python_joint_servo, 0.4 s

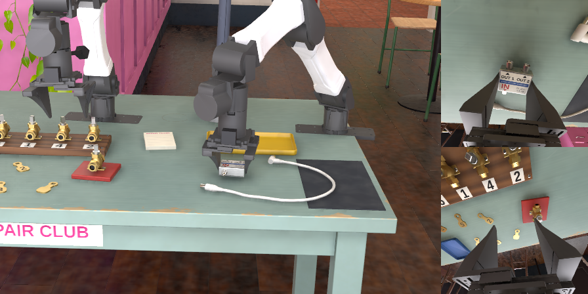R joints 0 22 79 77 87 -1, 399 -291 919, 5 6 -100, -2 100 6, 75. L joints 31 45 65 70 89 28, 402 63 819, -2 -1 -100, 7 100 -1, 54. Camera 1857 145 1390, -94 -7 -34, -9 100 3
right.servo_j([-0.001, 0.381, 1.370, 1.338, 1.515, -0.015])
right.gripper.move(0.075)
left.servo_j([0.550, 0.788, 1.137, 1.229, 1.555, 0.482])
left.gripper.move(0.054)

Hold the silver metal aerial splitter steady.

left.servo_j([0.515, 0.702, 1.276, 1.155, 1.553, 1.042])
left.gripper.move(0.044)
